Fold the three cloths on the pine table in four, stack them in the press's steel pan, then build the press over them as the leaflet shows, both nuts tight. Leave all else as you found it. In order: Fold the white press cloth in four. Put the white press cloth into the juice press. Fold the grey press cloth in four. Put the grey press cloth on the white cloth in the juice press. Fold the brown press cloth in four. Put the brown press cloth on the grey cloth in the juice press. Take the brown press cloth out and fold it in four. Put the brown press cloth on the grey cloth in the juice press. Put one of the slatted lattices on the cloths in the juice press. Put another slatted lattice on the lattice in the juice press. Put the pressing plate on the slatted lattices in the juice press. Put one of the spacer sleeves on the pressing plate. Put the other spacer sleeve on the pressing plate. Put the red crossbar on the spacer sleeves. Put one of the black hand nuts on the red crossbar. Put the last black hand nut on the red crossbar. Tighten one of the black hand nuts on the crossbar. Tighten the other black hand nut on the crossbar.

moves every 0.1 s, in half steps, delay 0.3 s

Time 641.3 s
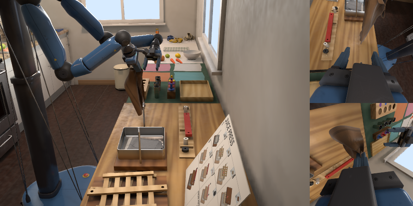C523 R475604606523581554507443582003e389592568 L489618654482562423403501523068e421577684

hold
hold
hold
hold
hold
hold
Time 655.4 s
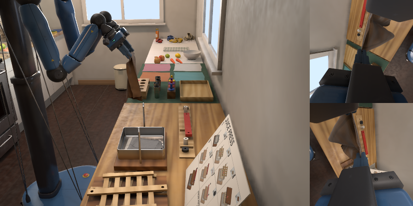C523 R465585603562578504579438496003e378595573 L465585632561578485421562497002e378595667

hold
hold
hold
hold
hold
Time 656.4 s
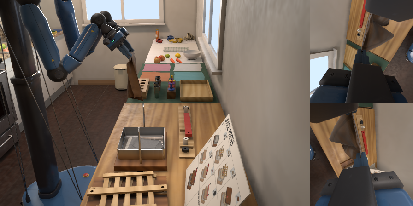C523 R465585603561579504579439497002e378595573 L465585632561578485421562497002e378595667

R496500499504500499500 L496500504503498500500
R490500498509498497500 L491500503504498499500
R483502497511496497500 L486500503504498496500
R480502497516496496500 L480502502504498496500
R479502498517496495500 L477502502504498496500
R479502498517494495500 L479502504504496496500
R479502498518494496500 L480504505506496497500
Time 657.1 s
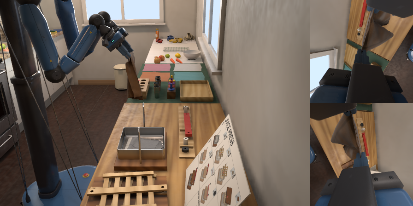C523 R462586603562577512578438494002e373596570 L463586632563577487422563498002e375595668

R480502497518496496500 L482504504506498497500
R483500497514496495500 L484502504
R489500497509498497500 L490502504503498497500
R494500497504500499500
hold
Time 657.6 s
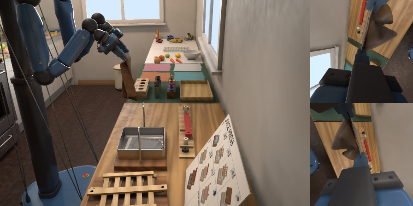C523 R457586603564571528576436487002e361596565 L457586632565575491424565499002e370596670

L500500506
hold
hold
hold
hold
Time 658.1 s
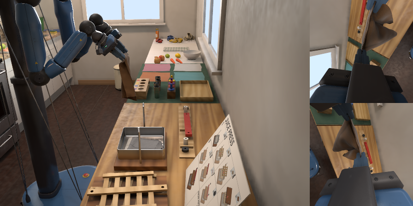C523 R456587603565570530576436486002e360596564 L457586632566575491425566499002e369596671

hold
B500499500
B499495500
B498489500
B498482500
B497476500
B496470500
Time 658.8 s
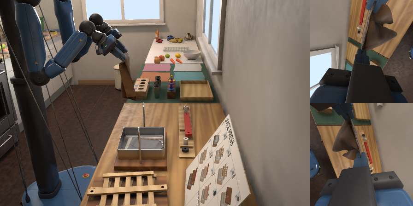C523 R456587603565570530576436487002e359596563 L457586632566575491425566499002e369596670

B495465500
B495461500
B495458500
B494454500
B493451500
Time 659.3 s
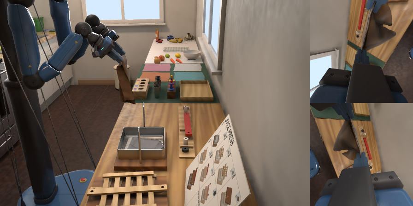C523 R453587586565570530576436486002e357596545 L454586615566575491425566499002e366596651

B493449500
B493448500
R499498493 B493447500
B493447500
B494449500
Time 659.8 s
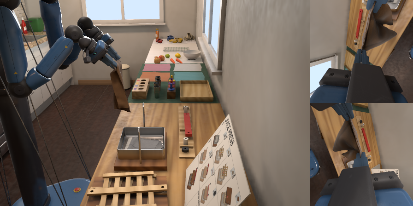C523 R449587559565570530576436486002e353596517 L450586588566575491425566499002e362596624

B494451500
B494452500
B494455501
B494460501
B495464500
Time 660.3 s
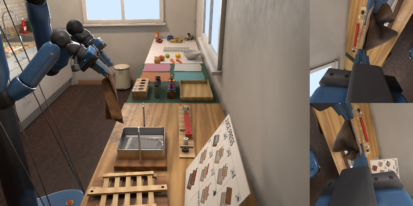C523 R446587533565570531576436486002e349596494 L446586562566575491425566499002e359596601

L500502508 B496468500
B497474500
B497480500
B498485500
B499491500
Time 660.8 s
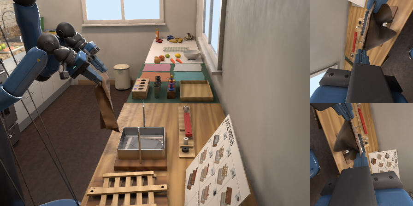C523 R442587511565570531576436486002e346596473 L443586540566575491425566499002e355596579

hold
hold
R500500506500500500500 L500500506500500500500
hold
hold
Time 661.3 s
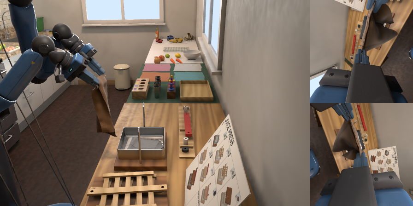C523 R441587504565570531576436486002e345596466 L442586533566575491425566499002e354596572

L500500497
hold
R500498497
hold
hold
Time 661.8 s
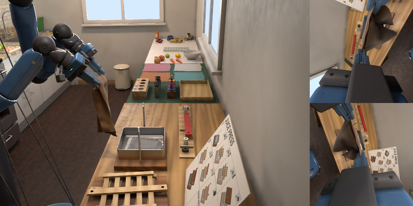C523 R441587505565570531576436487002e345596466 L442586534566575491425566499002e354596572

hold
hold
hold
hold
hold
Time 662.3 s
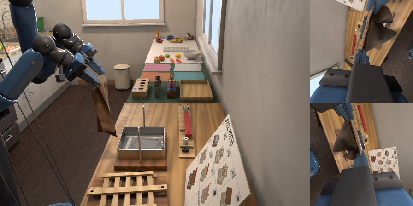C523 R441587505564570531576436487002e345596466 L442587534566575491425566499002e354596572

hold
hold
hold
hold
hold
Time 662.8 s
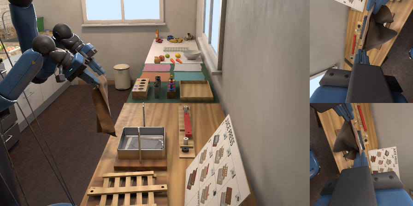C523 R441587505565570531576436487002e345596466 L442586534566575491425566499002e354596572

hold
hold
hold
hold
hold
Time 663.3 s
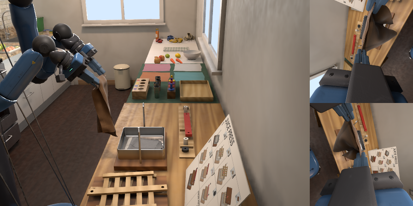C523 R441587505565570531576436487002e345596466 L442586534566575491425566499002e354596572

R496504499497502503500 L496506501500500503500
R492512497491502506500 L493514501500500506500
R489520497489504508500 L490520501500500508500
R489524497487504512500 L489526503498500513500
R489528497486504514500 L489530503498500513500
